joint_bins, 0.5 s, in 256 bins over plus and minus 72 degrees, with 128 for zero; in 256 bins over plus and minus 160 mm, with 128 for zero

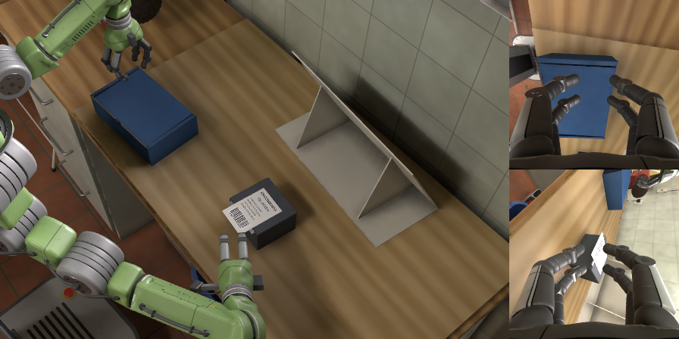R joints 68 -8 69 31 133 -159 -31, 394 -438 113, 58 70 -42, 27 32 91, 26, tips 18 -21 147, 18 21 147, -18 21 146, -18 -21 147. L joints -8 5 72 38 66 -155 -105, 555 127 137, 0 0 -100, 100 1 0, 43, tips 19 29 146, 18 -29 146, -18 -30 146, -18 29 146. Torso joints 754. Base. Camera -13 -926 1298, 40 42 -82, 72 -70 0

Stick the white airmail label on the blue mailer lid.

123 128 118 137 119 139 119 60 128 126 127 128 130 128 128 129 128 128 126 128 128 128 128 128 128 128 128 87 128 128 128 128 128 128 128 128 128 128 128 128 128 128 128 128
